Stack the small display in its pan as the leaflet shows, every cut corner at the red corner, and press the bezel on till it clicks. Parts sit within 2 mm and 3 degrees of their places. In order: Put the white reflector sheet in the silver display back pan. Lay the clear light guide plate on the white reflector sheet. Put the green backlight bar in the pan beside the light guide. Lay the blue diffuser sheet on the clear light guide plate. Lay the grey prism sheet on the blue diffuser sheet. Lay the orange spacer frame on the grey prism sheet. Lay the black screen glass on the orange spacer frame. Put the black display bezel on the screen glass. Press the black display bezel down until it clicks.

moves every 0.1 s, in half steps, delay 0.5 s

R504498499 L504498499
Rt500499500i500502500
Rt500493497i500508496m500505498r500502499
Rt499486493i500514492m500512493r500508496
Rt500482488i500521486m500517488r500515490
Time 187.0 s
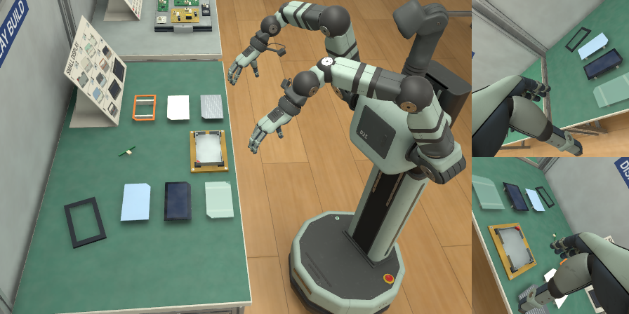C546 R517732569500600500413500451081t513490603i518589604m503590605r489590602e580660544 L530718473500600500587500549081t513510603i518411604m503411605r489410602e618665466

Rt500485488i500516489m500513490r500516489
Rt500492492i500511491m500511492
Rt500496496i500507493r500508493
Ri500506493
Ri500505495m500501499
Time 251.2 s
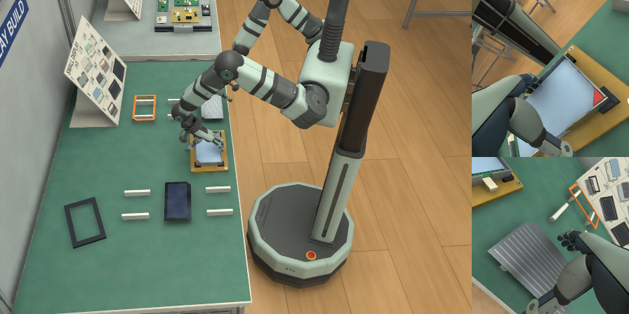C546 R489792604514599502402514490081t513472593i518606593m503606594r489607591e540680623 L481797540488599494402487482081t511525594i518393593m503393594r490392590e504689526

R502506501498502500500 L509494502i500501501r500501501
R502504501 L507490502m500500501
R502504501 L507478502t501501500i499500500m500499500r500499500
R502506501 L506466499t501502499i500500499
R504506501 L506454482500496500500e517472477
R504506501 L511450462500488500500e523468461
R504506499 L517464430500480500500e525470444
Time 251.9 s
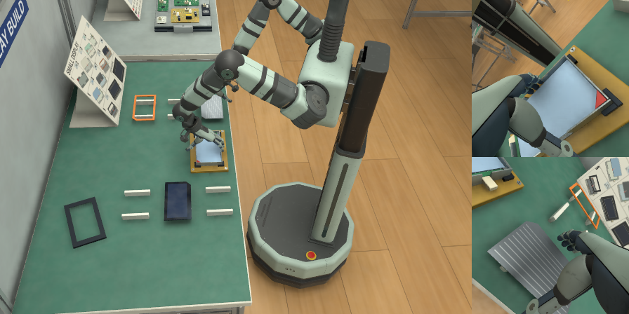C546 R489793604514599501401514490081t513472593i518606593m503606594r489607591e539681624 L482797540488599494402487482081t511525594i518394593m503394595r490394592e504688526

R504506499 L521482404500472502500
R502504500 L523492393502468501500
R502504501 L525496393502468501500
R502504501 L525496393500468502500
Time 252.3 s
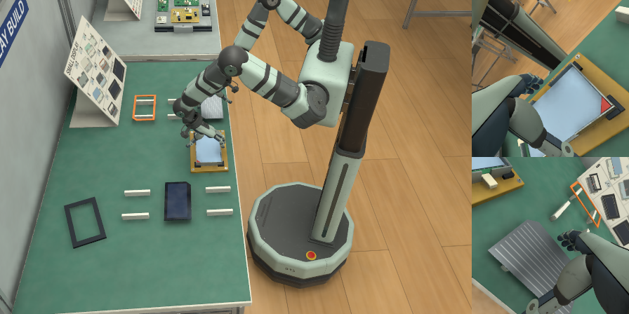C546 R489794605514599501401514490081t513472593i518606593m503606594r489607591e538682624 L483789537488599494403487480081t512527593i518394593m503393595r490393591e509682521

R502504501 L523494395500468502500
R502502501 L523496402500470502500e521500453
R504502501 L521496410500474502500e512502472
L515496430499480502500e507504480
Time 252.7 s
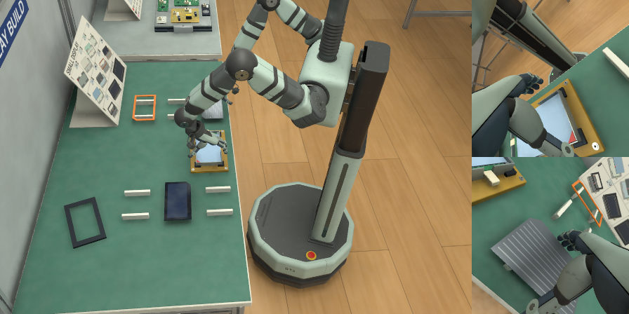C546 R489795604514599501401514490081t513472593i518606593m503606594r489607591e538683624 L487785516489599492410486459081t512527593i518394593m503393595r490393591e514678505

R503502503 L513496451498486500500e504506484
L508498475500492500500e500506492
hold
hold
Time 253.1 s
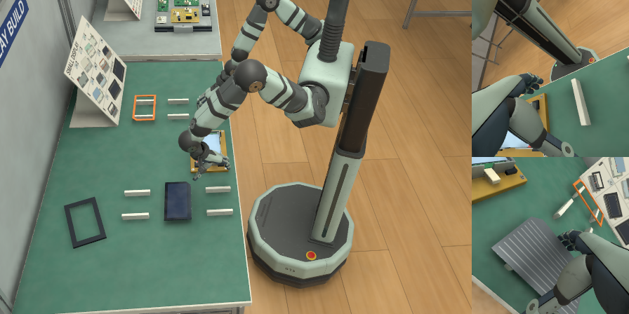C546 R489796604514599501401514491081t513472593i518606593m503606594r489607591e537684624 L491784493489599490422486440081t512527593i518394593m503393595r490393591e519677495

hold
hold
Rt502501502
Rt504509507
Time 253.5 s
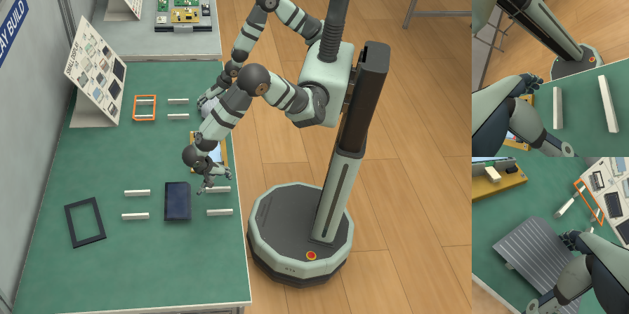C546 R489797605514599501401514491081t513472593i518606593m503606594r489607591e537684624 L493784484489599490427485433081t512527593i518394593m503393595r490393591e520678492

Rt505516510
Rt498514507
Rt494520506
Rt494530505
hold
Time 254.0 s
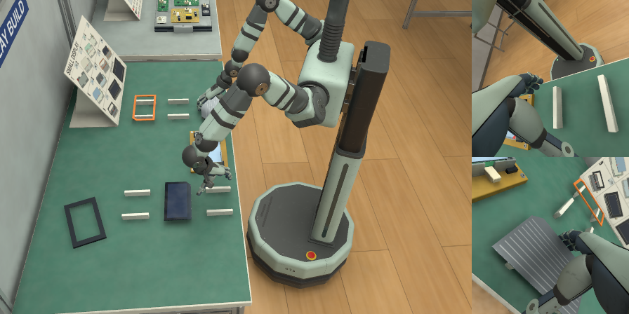C546 R489797604514599501401514490081t514473594i518606593m503606594r489607591e537684624 L493784484489599489427485433081t512527593i518394593m503393595r490393591e520678493

Rt502517502
Rt503507501
Rt503504501i499498502r500499500
Rt503503501
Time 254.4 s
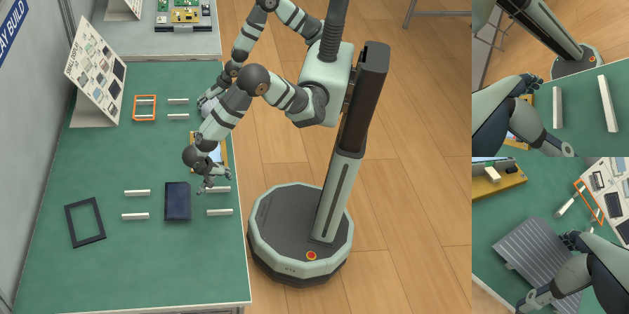C546 R489797605514599501401514490081t512492603i518606593m503606594r489607591e537684624 L493784484489599489427485433081t512527593i518394593m503393595r490393591e520678493

Rt505502500i500497502
Rt497503500
Rt495504500
Rt492505500i501498501
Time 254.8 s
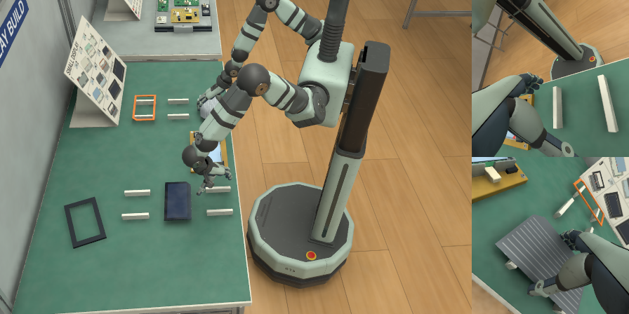C546 R489797605514599501401514490081t512509606i518608591m503607594r489608591e537684624 L493784484489599489427485433081t512527593i518394593m503393595r490393591e520678493

Rt494506499
R502498500
R502490500t497506500
R502480501
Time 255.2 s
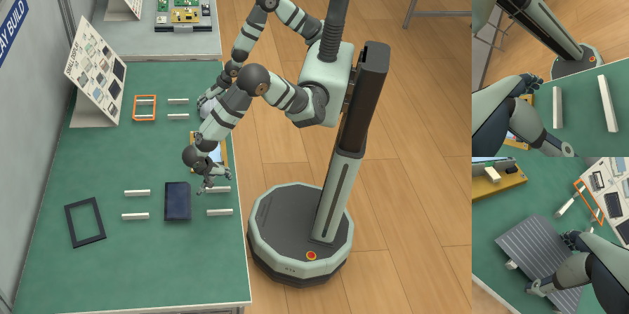C546 R489797604514599501401514490081t513508606i518608592m503607594r489607591e537684624 L493784484489599489427485433081t512527593i518394593m503393595r490393591e520678493

R502470501
R502464501
R502476501
hold
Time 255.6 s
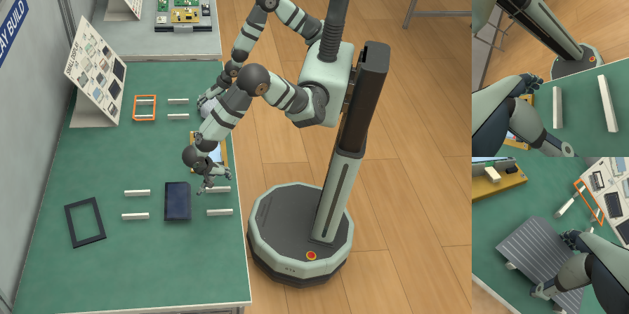C546 R489797604514599501401514490081t506509605i519608592m503607594r489608590e538683624 L493784484489599489427485433081t512527593i518394593m503393595r490393591e520678493

hold
hold
R502498501
hold
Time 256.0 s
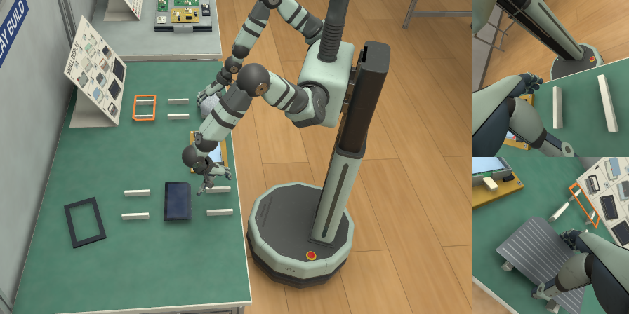C546 R489790604513599501401514490081t504509606i519608592m503607594r489608590e541679624 L493784484489599489427485433081t512527593i518394593m503393595r490393591e520678493

R502496501
hold
hold
hold
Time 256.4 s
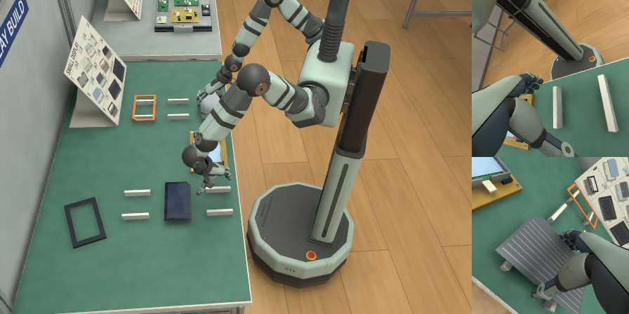C546 R489790604514599501401514490081t504509606i519608592m503607594r489608590e541679624 L493784484490599489427485433081t512527593i518394593m503393595r490393591e520678493

R502494501
R503490503
R505492505500506502500
R508496506500512502500
R508498508498518500500
R509498512498524500500
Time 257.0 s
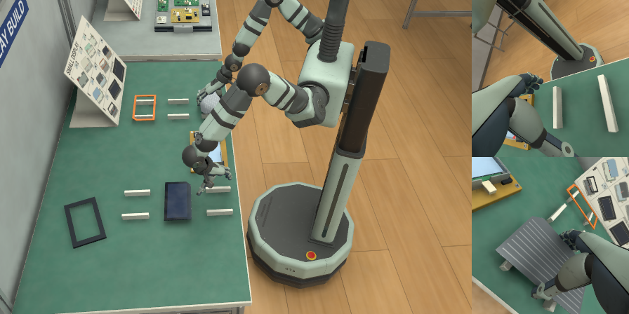C546 R489790604514599501401514490081t504509606i519608592m503607594r489608590e541679624 L493784484489599489427485433081t512527593i518394593m503393595r490393591e520678493

R512498514500530500500
R514498515500534500500e499502496
R514500515500534500500e494506508
R515500517500534500500e494506501
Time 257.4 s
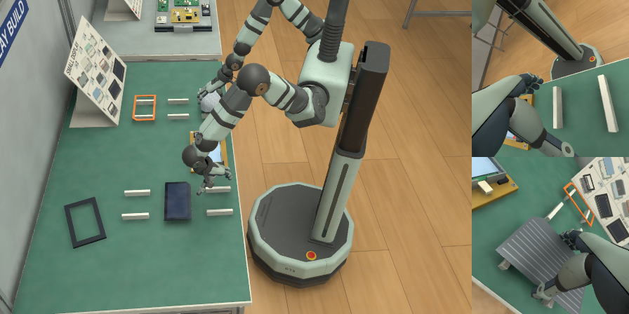C546 R490789605513599500401513496081t504509606i519608592m503607594r489608590e542678623 L493784484489599489427485433081t512527593i518394593m503393595r490393591e520678493

R515500517500536500500e498504490 L502498501
R514498515500536500500
R514498513500532500500
R511498512500528500500
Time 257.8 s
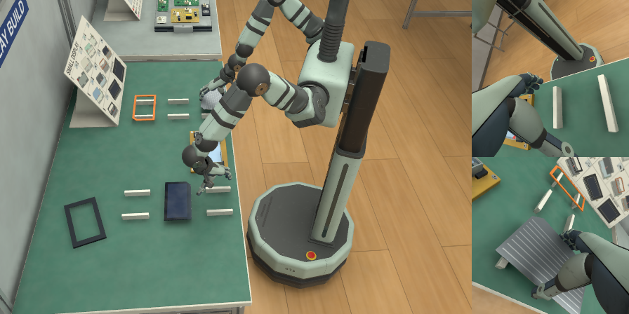C546 R492789608513599496403513519081t504509606i519608592m503607594r489608590e542677623 L493784484489599489427485433081t512527593i518394593m503393595r490393591e520677493

R511500510500522500500e496504499
R508498508500516500500e493506506
R505498505500508500500e495504505
hold
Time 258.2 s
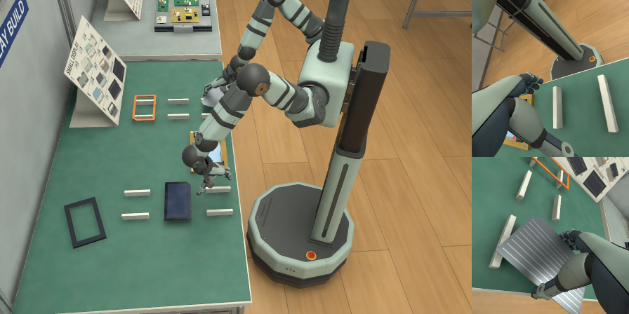C546 R495789611512599492411514544081t504509606i519608592m503607594r489608590e542678621 L493784484489599489427485433081t512527593i518394593m503393595r490393591e520678493

hold
hold
R502500501
B500500503
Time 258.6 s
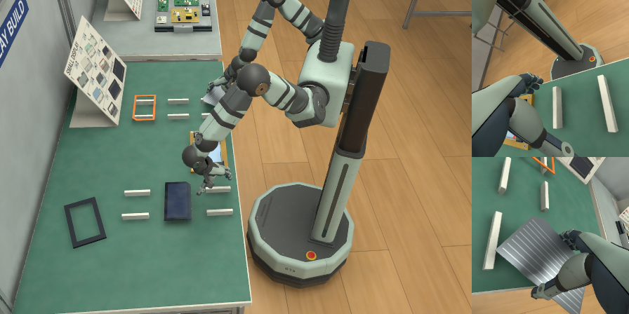C546 R496789613510599491419514557081t504509606i519608592m503607594r489608590e541678621 L493784484489599489427485433081t512527593i518394593m503393595r490393591e520677493

B500500511
B500500524
B501500537
B501499549
B501499558
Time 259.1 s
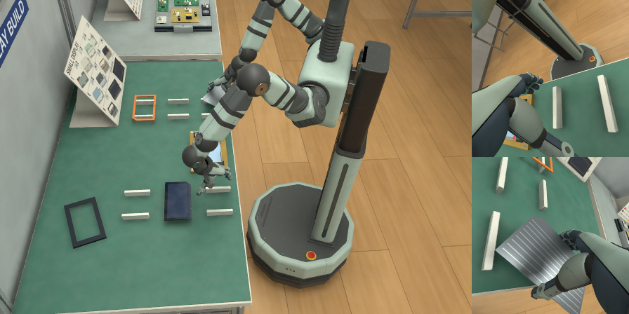C546 R496789612510599491419514557081t504509606i519608592m503607594r489608590e541678621 L493784484490599489428485433081t512527593i518394593m503393595r490393591e520677492

B501499566
B502500571
B502500575
B501499576
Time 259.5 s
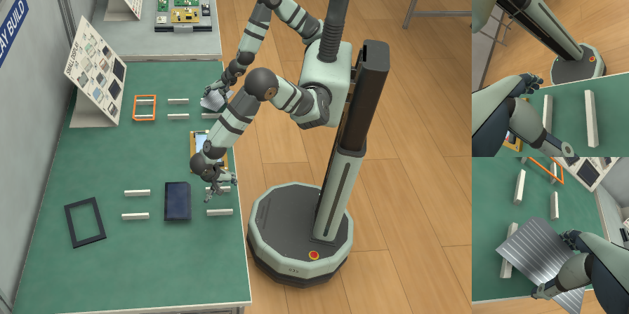C546 R492789602511599492413514548081t504509606i519608592m503607594r489608590e536678615 L502784473491599488435485426081t512527593i518394593m503393595r490393591e528677485

B501499576
B501499572
B501500566
B501500558
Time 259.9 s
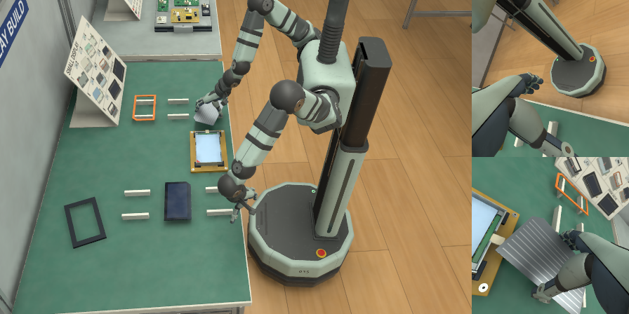C546 R487789579513599494405514529081t504509606i519608592m503607594r489608590e527678601 L523784456493599487452485414081t512527593i518394593m503393595r490393591e547677472

B501500549
B501499538
B501499525
B500500512
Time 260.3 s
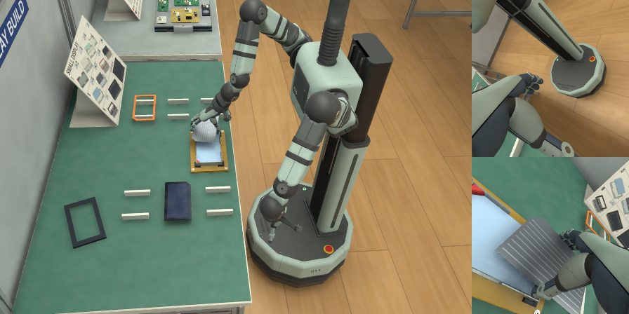C546 R487789555514599497401514507081t504509606i519608592m503607594r489608590e521678585 L549784442496599486472485405081t512527593i518394593m503393595r490393591e568677463

hold
hold
R504506501
R507514502
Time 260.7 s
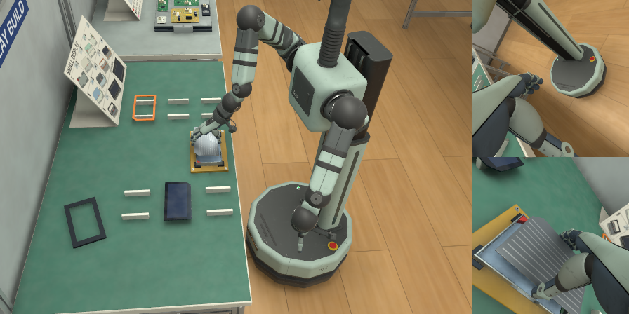C546 R489789541514599499401514496081t504509606i519608592m503607594r489608590e519678576 L564784437498599485483485403081t512527593i518394593m503393595r490393591e581677461

R507516502500502500500
R507516502e483518498
R507514502e478518503
R505510503e483514504
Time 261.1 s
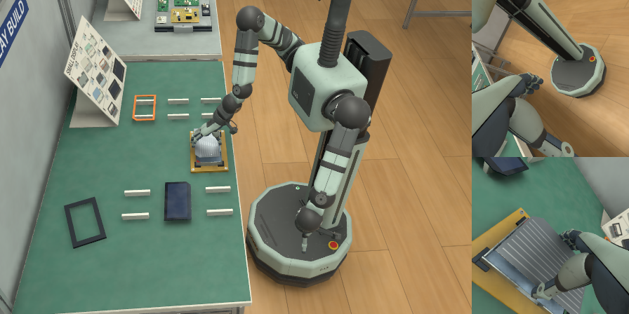C546 R489789541514599499401514495081t504509606i519608592m503607594r489608590e519679575 L565784437498599485484485402081t512527593i518394593m503393595r490393591e581677461

R503506503
R502506501
R500506502
R500506502
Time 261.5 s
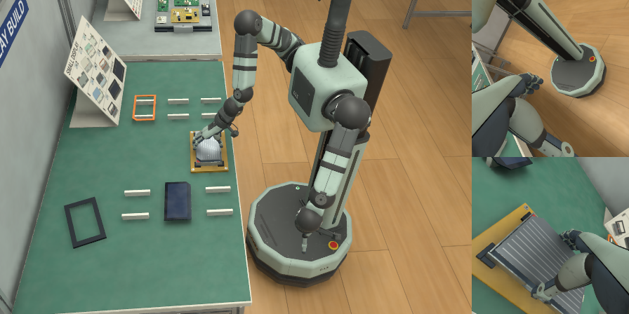C546 R490793541514599499401514496081t504509606i519608592m503607594r489608590e516682574 L565784437498599485484485402081t512527593i518394593m503393595r490393591e581677461

R501508504500500498500
R501506504
hold
hold
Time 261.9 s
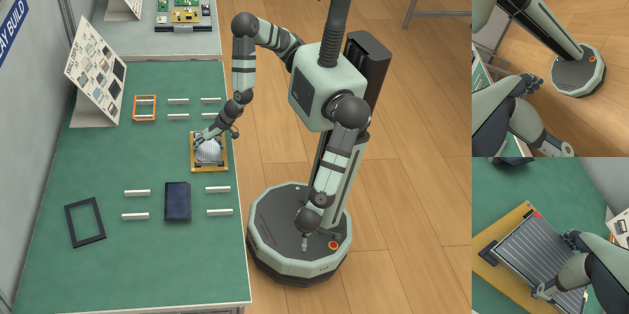C546 R490795541514599499401514496081t504509606i519608592m503607594r489608590e515683574 L565784437498599485484485402081t512527593i518394593m503393595r490393591e581677461

R502500501
hold
R502502501
R502502501
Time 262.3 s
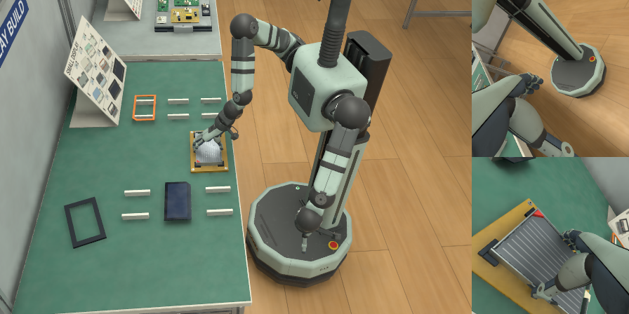C546 R490796541515599499401514496081t504509606i519608592m503608593r489608590e514684574 L565784437498599485484485402081t512527593i518394593m503393595r490393591e581678461

R502502501
hold
R502500501
Rt504505501
Rt502502501i500499501m500499501r500499501
Rt499500500i501500500m500499500r500499500
Rt499500499i500501499m500501499r500501499
Rt497500499m500501499
Rt499498499i500501499m500502499r500502499
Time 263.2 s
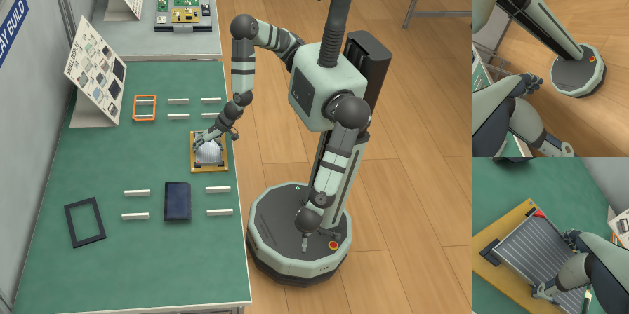C546 R491796541514599499401514496081t505509606i519608592m503608593r489608590e514685573 L565784437498599485484485402081t512527593i518394593m503393595r490393591e581678461

Rt500495499i500501499m500501499
Rt503488498m500501499r500501499
Rr500499500
Rm500499500r500498501
Rm500498501r500498502
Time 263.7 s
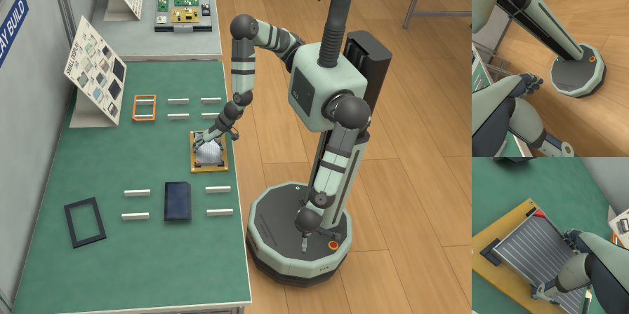C546 R491796541515599499401515496081t504508605i519609591m503610592r489610589e514685573 L565784437498599485484485402081t512527593i518394593m503393595r490393591e581678461

Rm500498502r500498502
Rm500498503
Rm500498502
R501498504i500499501m500498502r500498501
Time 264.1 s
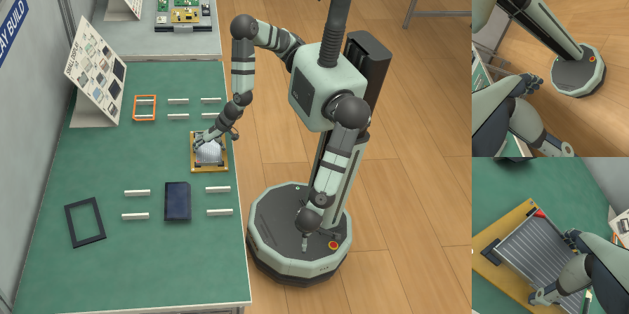C546 R491796541515599499401515496081t506497604i519610590m503611591r489610588e514685573 L565784437498599485484485402081t512527593i518394593m503393595r490393591e581678461

Ri500498502m500497502
Rr500498501
Ri500497502
Ri500498502r500499501
hold
R499500502i500499501m500498501r500499501
R496500501i500498501
R494496501
R496490501m500498500
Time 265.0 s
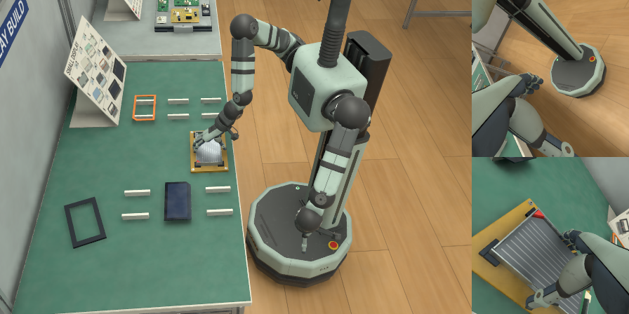C546 R490796541514599499401514496081t506496603i519607593m503608594r489608591e514684574 L565784437498599485484485402081t512527593i518394593m503393595r490393591e581677461

R499480502m500499500
R499470504t503488496i500501500m500501500
R492456510t504482493
R480450519t505481492i499501500
R456464538t504487493
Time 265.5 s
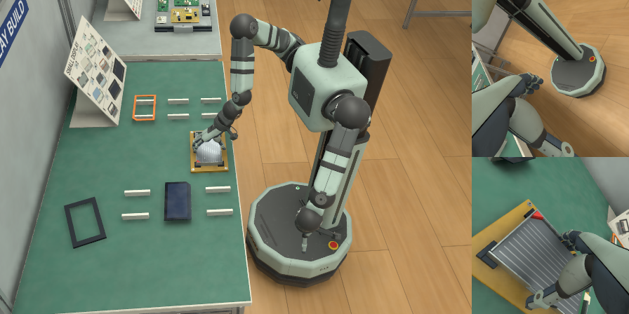C546 R489795541515599499401515496081t506496603i518605593m503606595r489607591e514684574 L565784437498599485484485402081t512527593i518394593m503393595r490393591e581678461

R432482558500498500500t503492495
R420494567
R420498569500498500500
R422500569
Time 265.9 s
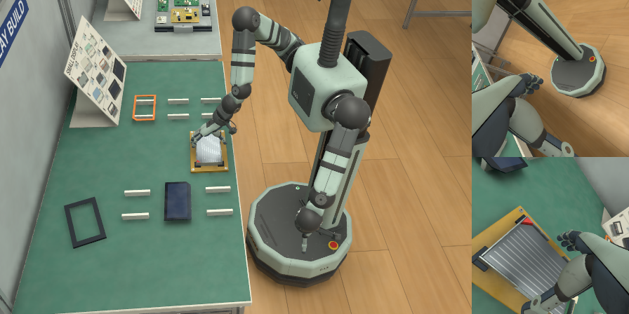C546 R487787542514599499401514496081t510481598i518606593m503607595r490607591e516678580 L565784437498599485484485402081t512527593i518394593m503393595r490393591e581677461

R422498567500498502500
R422498567
R422500567500498500500
R420500569500498500500
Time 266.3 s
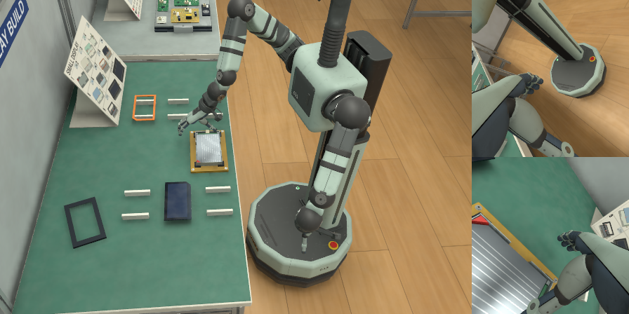C546 R471785556515599499401515495081t513473593i518606593m503607595r489607591e510677593 L565784437498599485484485402081t512527593i518394593m503393595r490393591e581678461

R422500569500498500500
R422498567500498500500
R422498567500498502500
R420500567500498502500
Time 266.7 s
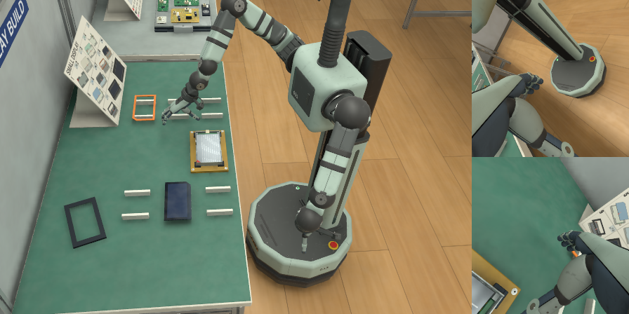C546 R454785570514599500401514493081t513473593i518606593m503607595r489607591e505680605 L565784437498599485484485402081t512527593i518394593m503393595r490393591e581678460

R423506565
R430514559500498500500
R442520550
R467526531500498502500
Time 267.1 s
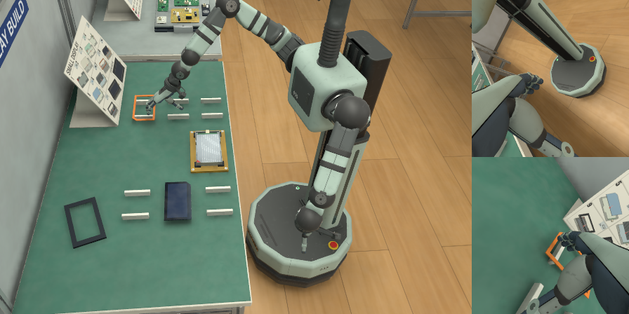C546 R436785585514599500401514492081t513473593i518606593m503607595r489607591e500686613 L565784437498599485484485402081t512527593i518394593m503393595r490393591e581678460

R489530513
R499520504
hold
hold
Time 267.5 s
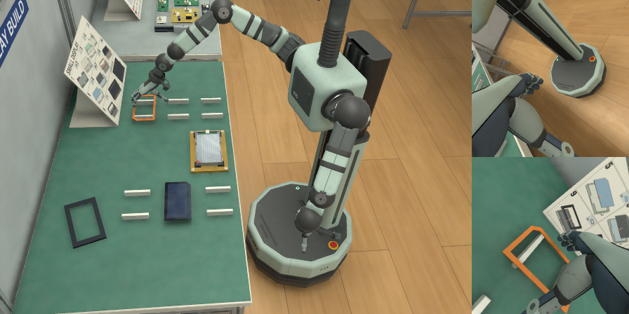C546 R421788598515599501402515491081t513473593i518606593m503607595r489607591e495695617 L565784437498599485484485402081t512527593i518394593m503393595r490393591e581678460

hold
hold
R502498500
hold
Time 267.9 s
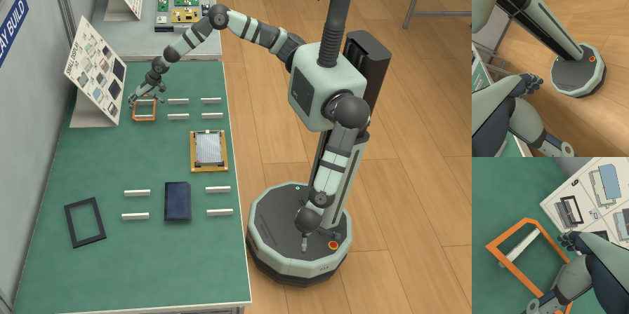C546 R419792599514599501402514490081t513473593i518606593m503607595r489607591e493699617 L565784437498599485484485402081t512527593i518394593m503393595r490393591e581678461

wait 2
R502506500
R502512500499500502500
R504516499
R504516501500502502500
R505512503
R504508501
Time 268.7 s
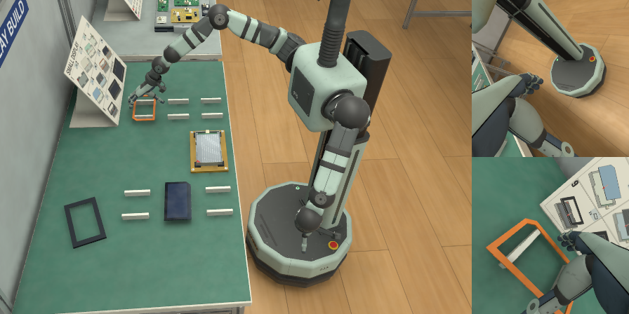C546 R419792599514599501401514490081t513473593i518606593m503607595r489607591e493699617 L565784437498599485484485402081t512527593i518394593m503393595r490393591e581678461

R502504501
hold
hold
Rt502501502
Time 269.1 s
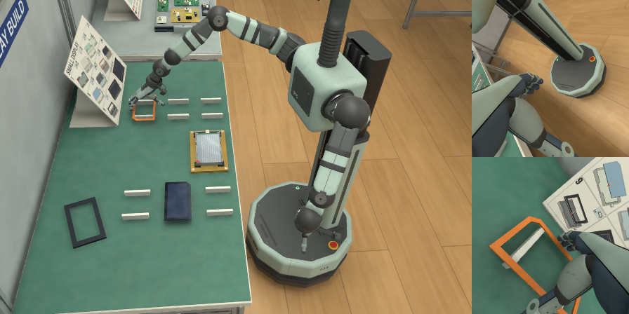C546 R420795599512599501401512491081t513473593i518606593m503607595r489607591e493701617 L565784437498599485484485402081t512527593i518394593m503393595r490393591e581678461

Rt504508507
Rt505516510
Rt498514508
Rt494521506
Rt494530505
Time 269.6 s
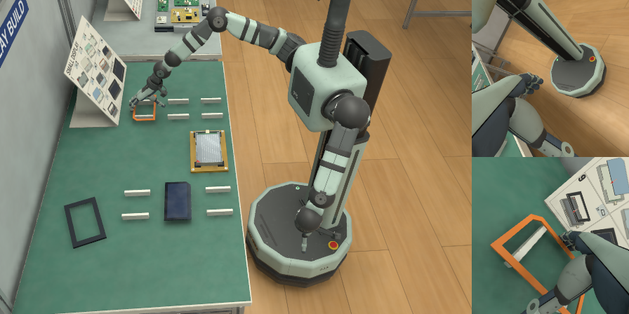C546 R420796599512599501401512491081t513473593i518606593m503607595r489607591e493701616 L565784437498599485484485402081t512527593i518394593m503393595r490393591e581678461

Rt497525504
Rt499514502
Rt503505501
Rt504503500i500497501
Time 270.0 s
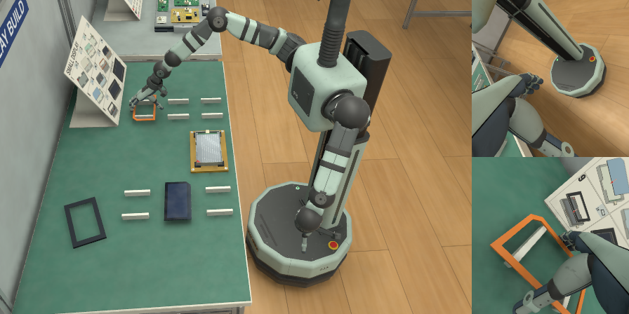C546 R420796599512599501401512491081t515487602i518606593m503607595r489607591e493701617 L565784437498599485484485402081t512527593i518394593m503393595r490393591e581678461

Rt506502500
Rt505502500
Rt492504499
Ri501498501
